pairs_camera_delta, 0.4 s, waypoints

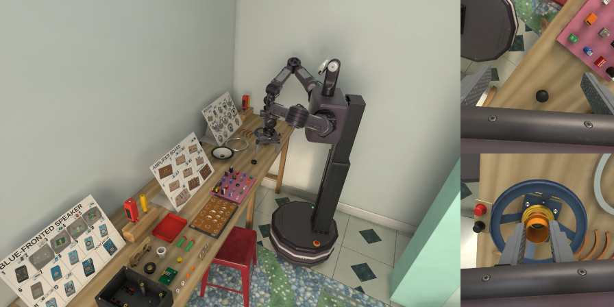R 264 -199 2062, -3 83 56, -99 -9 9, 27. L 221 -12 1713, -2 82 57, -99 4 -11, 110. Base. Camera 1964, 3 -82 -57

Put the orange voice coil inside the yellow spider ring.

R: position x=+0 y=+0 z=+0 rotation rx=+0.1 ry=+0.0 rz=+0.0 grip=-12 | L: position x=+0 y=+0 z=+0 rotation rx=+0.1 ry=+0.0 rz=+0.0 | base forward=-2 left=-36 turn_left=+0.0
